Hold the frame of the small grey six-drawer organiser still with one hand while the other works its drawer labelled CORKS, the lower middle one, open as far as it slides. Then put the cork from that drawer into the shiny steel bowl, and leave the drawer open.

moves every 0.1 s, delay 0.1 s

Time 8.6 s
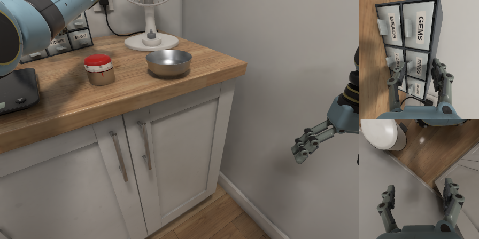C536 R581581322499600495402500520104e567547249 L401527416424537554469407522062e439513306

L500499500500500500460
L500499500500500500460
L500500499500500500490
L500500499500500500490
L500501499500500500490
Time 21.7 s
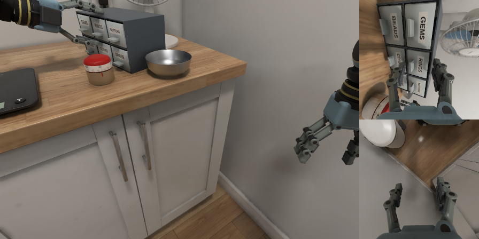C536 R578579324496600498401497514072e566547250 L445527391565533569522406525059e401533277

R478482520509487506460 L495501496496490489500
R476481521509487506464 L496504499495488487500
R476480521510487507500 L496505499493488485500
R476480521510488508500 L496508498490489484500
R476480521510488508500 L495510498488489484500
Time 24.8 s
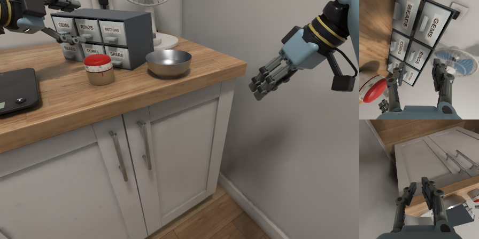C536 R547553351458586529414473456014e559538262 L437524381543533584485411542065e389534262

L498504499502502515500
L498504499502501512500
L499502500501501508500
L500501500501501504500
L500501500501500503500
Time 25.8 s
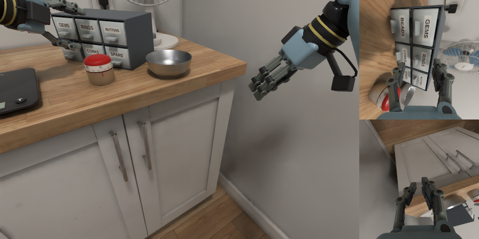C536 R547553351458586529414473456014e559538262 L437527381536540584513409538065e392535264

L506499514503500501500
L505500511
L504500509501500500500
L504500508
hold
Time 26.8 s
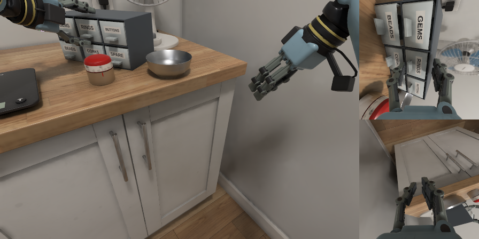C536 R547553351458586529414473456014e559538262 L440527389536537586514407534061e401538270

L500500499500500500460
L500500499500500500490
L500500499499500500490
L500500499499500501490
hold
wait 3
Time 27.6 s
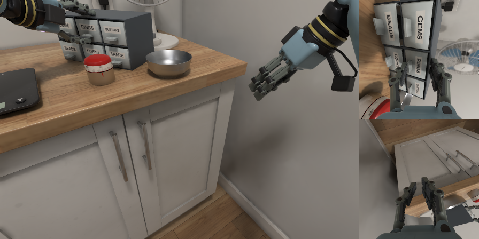C536 R547553351458586529414473456014e559538262 L440527389536536586514407533053e401538269

L500496500
L500493500499501501500
L502493501499504500500
L504495502500508500500
L507497505501512500500
L509499506500515500500
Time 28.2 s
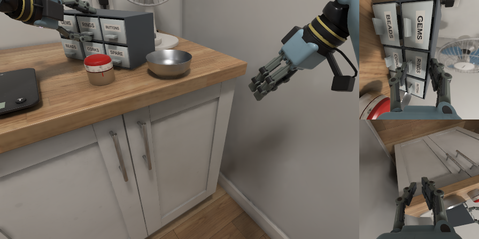C536 R547553351458586529414473456014e559538262 L441525390539538584516407534053e400537272

L509499507500515500500
L510499506500513500500
L509499505500510500500
L508499503500508500500
L505501501500505500500
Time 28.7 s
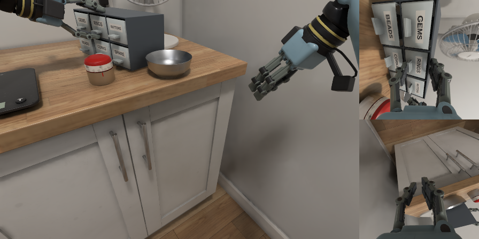C536 R547553351458586529414473456014e559538262 L446525393562537570524407528052e403532279

L502504500
L502505500
hold
L502503501
hold
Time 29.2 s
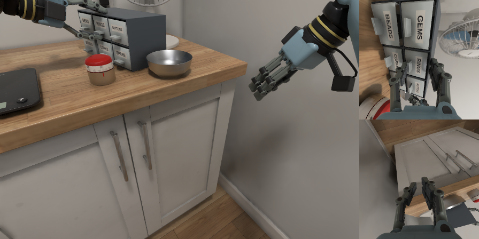C536 R547553351458586529414473456014e559538263 L447525394564535568524406526052e404532281

L501500500500500500500
hold
hold
hold
R500500500 L501500501
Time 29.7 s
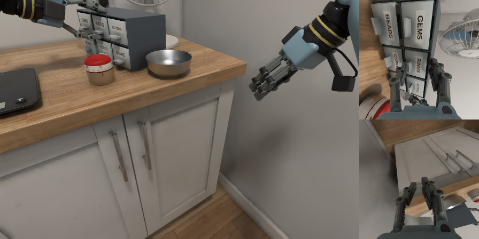C536 R547553351458586529414473456014e559538263 L447525394564536568524407526052e403532280

L500499500
hold
L500499500500500500500
hold
L501500500500500500515
R498499501501500501500 L502502500500501501500
R496497502502499502500 L503504501499501501500
R495496504503498502500
R493494506504497503500 L499500499
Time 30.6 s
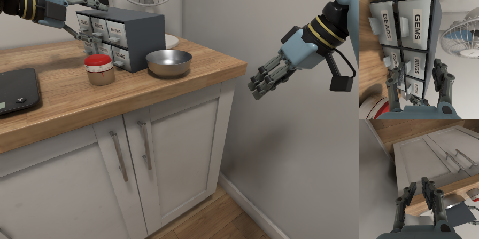C536 R546553351457585530415472455014e559538262 L447526394565537567525407526068e404532281

R490492508505497504500 L493500492
R488491509506497505500 L487499485
R486489510506496506500 L483498480499499499500
R486488511507496506500 L482498480498498498476
R486488512507496506500 L487501487495495494500
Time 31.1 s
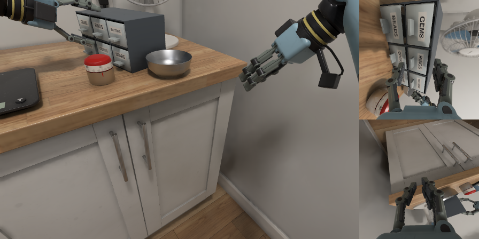C536 R540549356448578535420470447014e559536264 L443526389564537567525407528068e397532275

R486487512507496506500 L494505494491492490500
R485487513507496506500 L498507497489491489500
R485486513508496506500 L498507498488490490500
R484484513508497506500 L498506498488490490500
R484484513507497506500 L499506498488491490500
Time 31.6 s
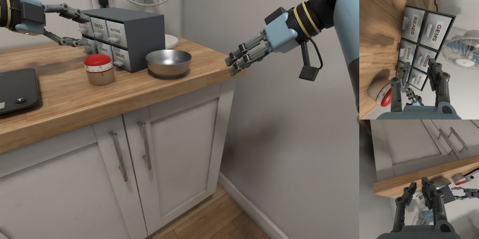C536 R532542363437567540428470437014e558534267 L439529385560539570505411545044e391532270

R483484513507497506500 L498506498488491490500
R483483514508497506500 L498505498487491491500
R482482514508497506500 L499505498487491492500
R483482514508498506500 L499504499487490492500
R482482515508498505500 L499505499486490492500
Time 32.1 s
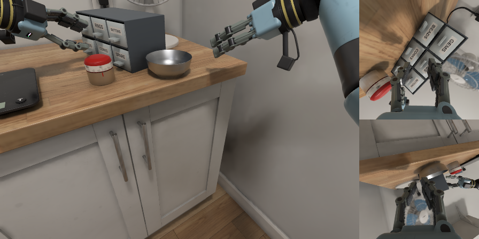C536 R523533371427553544436471429014e556529271 L438532384555545570480425563044e392532270

R482482515508498505500 L499504499486491492500
R482482515508498505500 L499504499486491493500
R482483514508499505500 L499504499485491494500
R481483514508499505500 L500504499485491494500
R481483515508499504500 L500504499485491494500
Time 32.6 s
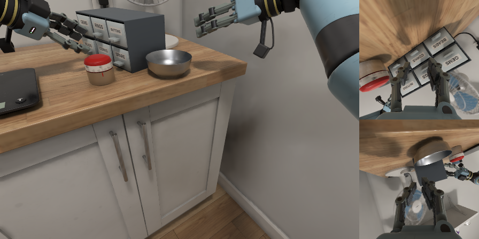C536 R512523379421539548441476423014e552524275 L437535383550557566458449575044e395532273

R482484515508500504500 L499504499485491495500
R481484515509500504500 L499504498485490496500
R480486515509500503500 L499504498485490496500
R480486516509500503500 L499504499485490497500
R480489516509501502500 L500504499485490497500
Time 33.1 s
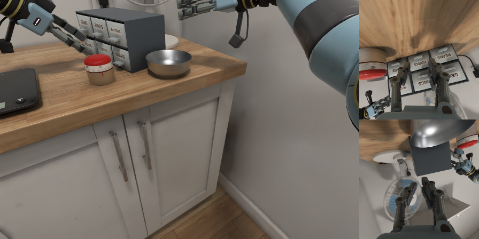C536 R502515388418525552444484419014e549516280 L437537383544570556440476577044e400531279

R480491515510501502500 L500504498486491497500
R482494513509501501500 L500503498489492498500
R484496512508501500500 L500502499491494499500
R487499509507502500500 L500501500494497500500
R491502507505502500500 L500500500497498500500
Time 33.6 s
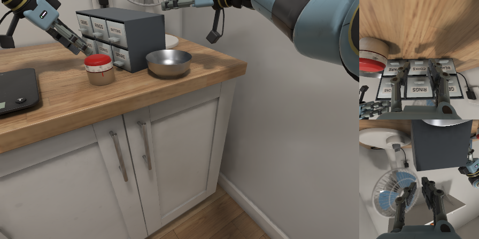C536 R491511396418513556443496418014e546505284 L436540382540580545428497569044e406529285

R495504503 L500500499498498500500
R499503501 L500500499498498500500
R500503500
hold
R500500499
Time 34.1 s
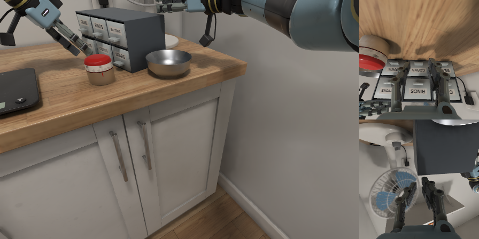C536 R489512398419511558442500419014e545502286 L436540382538582543426500567044e407528287

hold
hold
hold
R501502500
R501504500
R501504499
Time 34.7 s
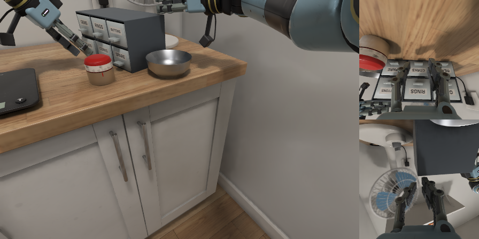C536 R489513398419511558442500419014e545502286 L436540382538582543426500567044e407528287

R501502499
hold
hold
R501502500
R501503499
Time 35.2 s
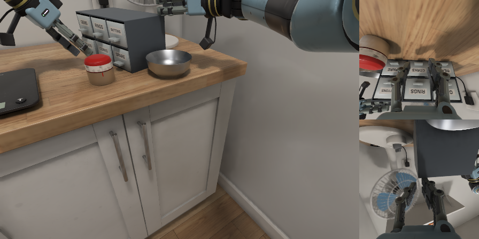C536 R489514398419511558442500419014e545502286 L436540382538582543426500567044e407528287

hold
hold
hold
L506505504
L511511509500499500500
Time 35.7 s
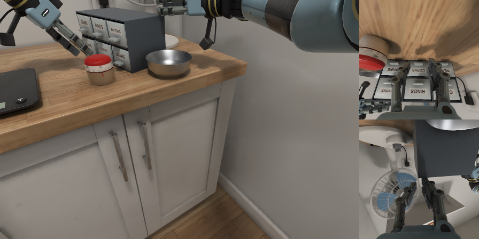C536 R489514398419510558442500419014e545502286 L436540382538582543426500567044e407528287

R501504500 L513513511
L511511509500499500500
R501503500 L508508508
L506505507
R501503500500500499500 L504503504
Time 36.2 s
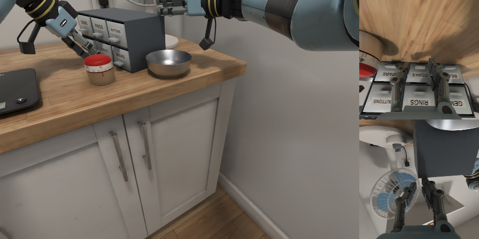C536 R489514398419510558442500419014e545501286 L442546388538582543425500566044e415529290

hold
hold
L500500499500500500471
hold
hold
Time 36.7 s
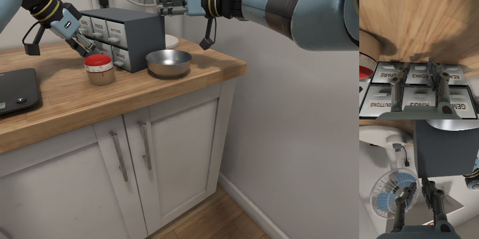C536 R489514398419510558442500419014e545501286 L443547388538582543425500566044e416529290

hold
hold
hold
hold
L501499500
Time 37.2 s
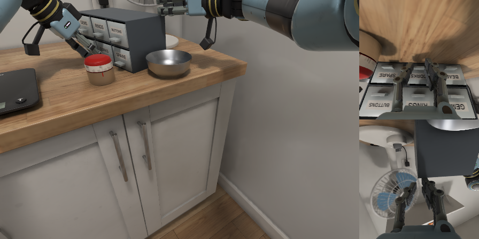C536 R489514398419510558442500419014e546501286 L443547388538582543425500566028e416529290

hold
hold
hold
L494499493
L488499486
L483499481
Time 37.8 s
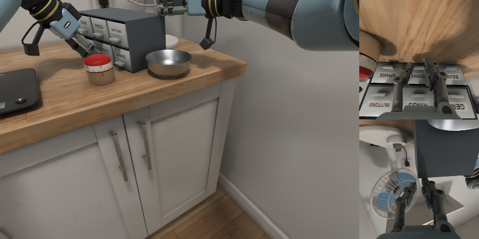C536 R489514398419510558442500419014e545501286 L442547387538582543425500566028e415530289

L482499479
L481499478
L481499479
L484499482
L487498486
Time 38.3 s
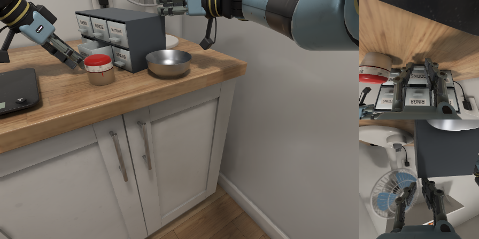C536 R489514398419510558442500419014e546501286 L432547376538582543425500566028e401532279

L491498490
L494499493
L495499494
L495499495
hold
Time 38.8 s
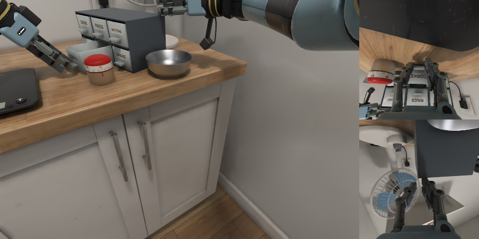C536 R489514398419510558442500419014e545501286 L428547371538582543425500566028e393530273

hold
L499500499
hold
L499499499500500500517
hold
hold
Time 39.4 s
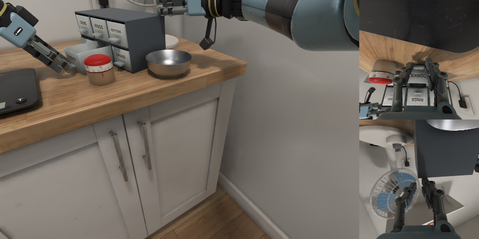C536 R489514398419510558442500418014e545501286 L427547370538582543425500566035e392530273

hold
R500503500
hold
L500499499
R500500500 L497494496
R501497500 L494488494499499500505
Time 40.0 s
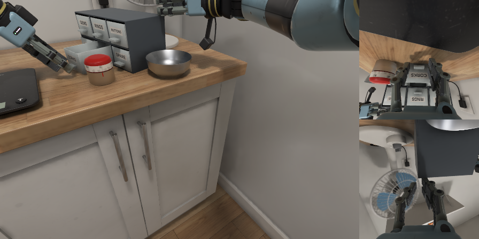C536 R489514398419510558442500419014e545501286 L427546370538582543425500566045e392530273

R501493500 L495487495498495497500
R502490499500500500536 L498489497497491494500
R504492498 L501492499495488492500
R508494497 L501493500494486491500
R514497496500500501500 L502493501494485491500
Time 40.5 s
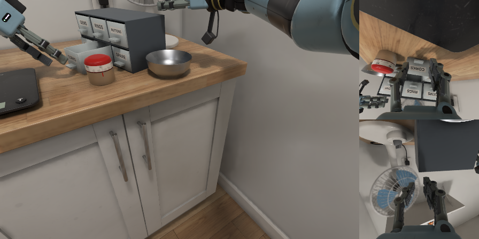C536 R490511397419511558442500418028e545503285 L425541368539581544416511554050e387526272

R518497496 L502493501494485492500
R521498495499500501500 L502494501493486492500
R522498494 L502495501493486492500
R523500494500499501500 L502496501492485493500
R523499494500499502500 L502495500492485493500
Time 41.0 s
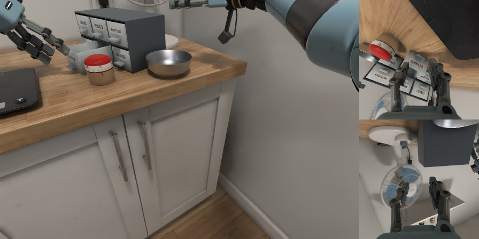C536 R501510395419511558442498419050e549510283 L426538369539581544408530526050e388526273

R523499494 L502495501492486493500
R522499494 L502496501492486494500
R523500494 L502496501491485495500
R523500495 L503496501491485495500
R523500494 L503496501491485495500
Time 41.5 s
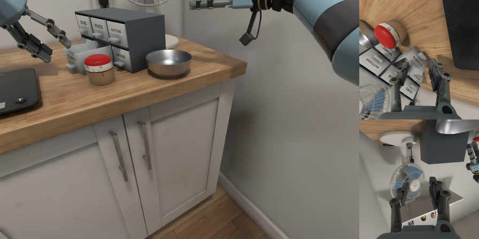C536 R514510392418509557442497418050e556515280 L427535369536583541410543493050e391526277

R523500494 L502496501491485496500
R523500494 L502496502491485496500
R523499494 L503496502491485496500
R523501494500500499500 L502495501491485497500
R522500494 L502495501491485498500
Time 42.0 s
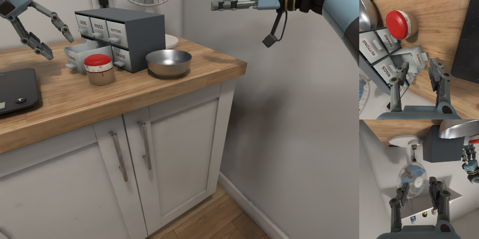C536 R527510389418510557442498418050e563519278 L428533370532587536420546461050e397526282

R521500495 L502495501492485498500
R520500495501500499500 L503495501492485498500
R518499495 L502496501493487499500
R515499496 L501496501495491500500
R512499497 L500498500497495500500
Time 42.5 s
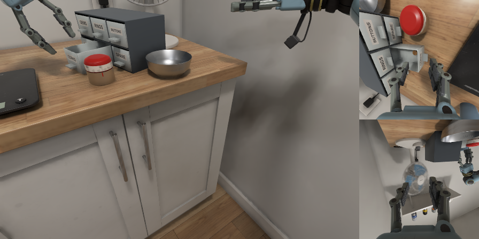C536 R537510387419510557442499418050e570520277 L429531371527591531435541436050e404524289

R509499497500500499500 L500498500498497500500
R507499498 L501499499498497500500
R505500499 L501499499499498500500
L500499500500499500500
R500499499
